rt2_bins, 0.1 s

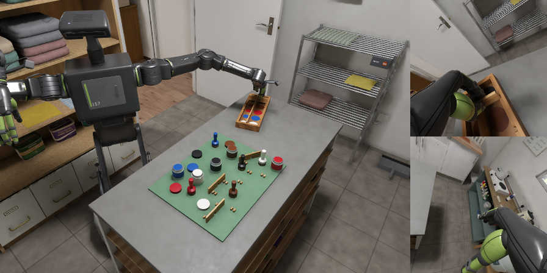R 410 -270 381, 0 0 -100, 100 0 0, 96, tips 15 -12 123, 21 106 124, 4 106 125, -13 107 122, -28 104 102. L 20 850 62, -7 5 -100, 78 -62 -9, 0, tips 15 -38 123, 24 -52 125, 7 -52 125, -10 -43 56, -22 -42 51. Base. Camera 1272 53 908, -74 26 -62, 34 94 0

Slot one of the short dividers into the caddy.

0 128 128 128 128 128 128 0 128 128 128 128 128 128 128 128 128 128 128 128 128 128 128 128 127 127 130 125 128 255 128 128 128 128 128 128 128 128 128 128 128 128 128 128 128 128 128 128
